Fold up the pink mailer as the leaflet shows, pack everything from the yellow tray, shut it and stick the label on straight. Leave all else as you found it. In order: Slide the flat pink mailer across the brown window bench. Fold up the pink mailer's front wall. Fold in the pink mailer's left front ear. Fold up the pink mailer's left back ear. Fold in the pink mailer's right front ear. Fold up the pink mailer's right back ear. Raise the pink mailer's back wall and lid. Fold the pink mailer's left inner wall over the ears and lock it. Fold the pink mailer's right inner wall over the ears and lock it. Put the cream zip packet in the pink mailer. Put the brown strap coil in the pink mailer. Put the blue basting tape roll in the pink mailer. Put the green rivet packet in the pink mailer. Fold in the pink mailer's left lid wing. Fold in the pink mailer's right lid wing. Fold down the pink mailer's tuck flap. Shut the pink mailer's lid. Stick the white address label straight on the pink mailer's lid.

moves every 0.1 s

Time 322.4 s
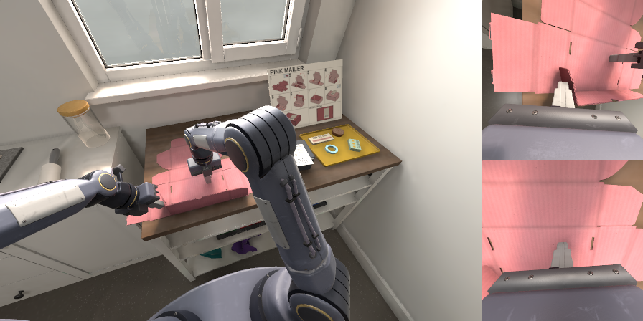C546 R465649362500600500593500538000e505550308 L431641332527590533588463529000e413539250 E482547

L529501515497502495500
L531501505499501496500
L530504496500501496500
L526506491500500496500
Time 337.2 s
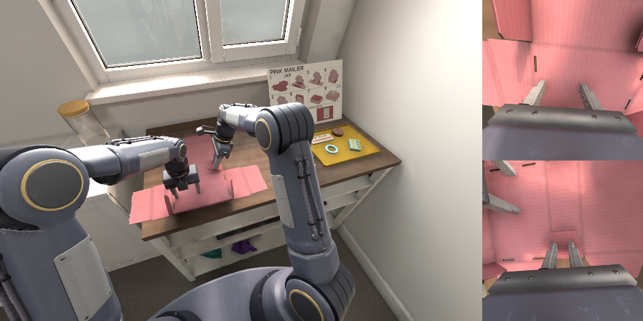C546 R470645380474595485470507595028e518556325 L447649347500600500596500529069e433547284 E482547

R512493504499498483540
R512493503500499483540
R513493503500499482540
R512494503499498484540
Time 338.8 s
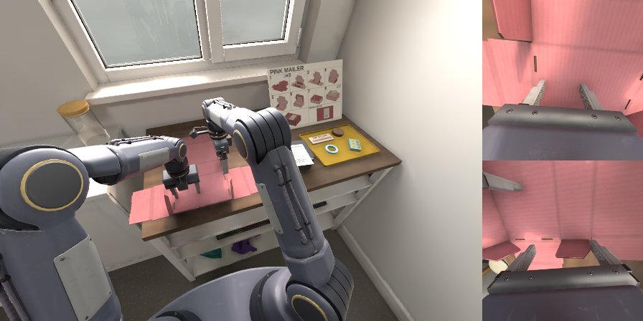C546 R478641379505598483470518594110e507558322 L447649347500600500596500529069e433547284 E482547

R505474487498498500500
R507473480497498500500
R510478472498497500500 L500508499
R511484469501497500500
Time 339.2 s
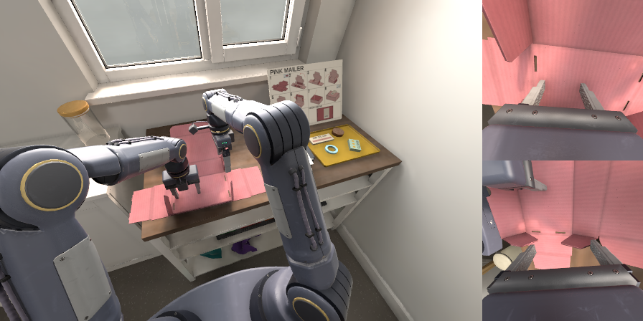C546 R481631370505598483467518593110e512551316 L447650347500600500596500528069e433547284 E482547

R511493468503498501500
R510501470504498501500
R509506474506499502500
R507509480508500502500
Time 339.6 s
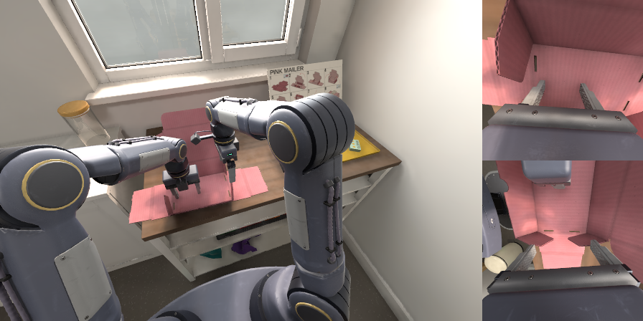C546 R485630360502600493465507593110e521542304 L447650347500600500596500528069e433547284 E482547

R504510486508500502500
R502508492506500502500
R502506495502500501500
R501506497
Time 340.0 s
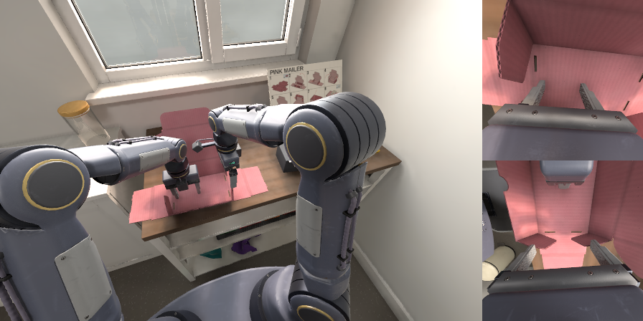C546 R485631358499600501464499593110e526538299 L447650347500600500596500528069e433547285 E482547

R501506498500500499500
hold
hold
R499508500500500500460
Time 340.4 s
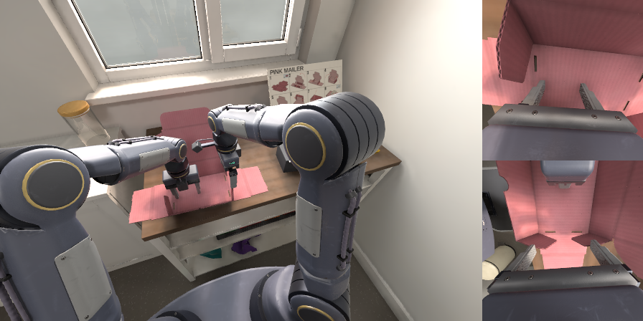C546 R485631358500600501464499593110e525538299 L447650347500600500596500528069e433547285 E482547

R498509501500499500460
R498511501500499500460
R499513501499499499500
R500515501498500499460
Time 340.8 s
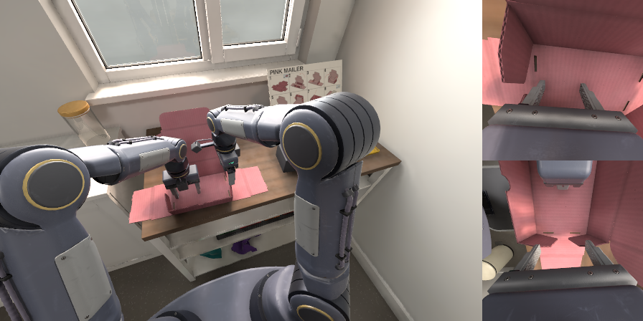C546 R484632359499600502463498593082e525539300 L447650348500600500596500528069e433547285 E482547

R500515500498500499460
R501513500498500499466
hold
hold
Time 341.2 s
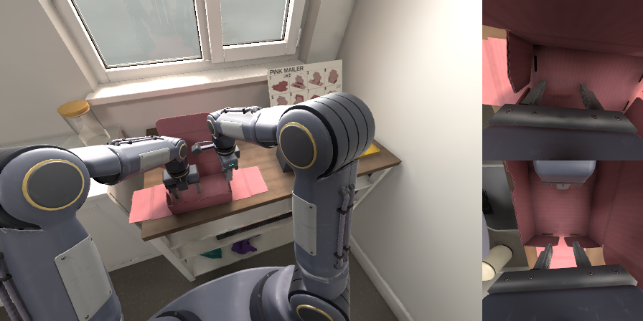C546 R484634359499600502462498593040e524539300 L447650348500600500596500528069e433547285 E482547

hold
L500489499500499500460
L500470499500500500460
L501453499500501500460
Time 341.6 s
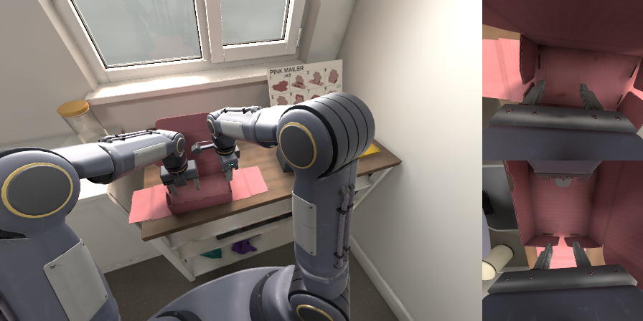C546 R484634358499600501462498593040e524539300 L447641347500600500596500528070e433545281 E482547

L499451497
L484459494500501500460
L468472490500501500460
L455486488500501500465
